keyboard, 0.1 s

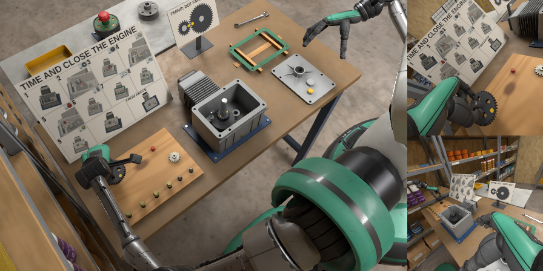R 376 798 772, -31 71 -64, -90 0 44, 96, tips 15 -12 123, 21 106 124, 4 106 125, -13 107 122, -28 104 102. L -271 941 433, 0 100 0, 33 0 -95, 9, tips 15 -30 124, 15 -65 126, 7 -44 66, -10 -41 58, -22 -41 53. Base. Camera 1926, 0 87 50, 100 0 0

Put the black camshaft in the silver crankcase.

L> a1 f1 x1 middle 0 2 1 ring 0 1 4 little 1 2 1
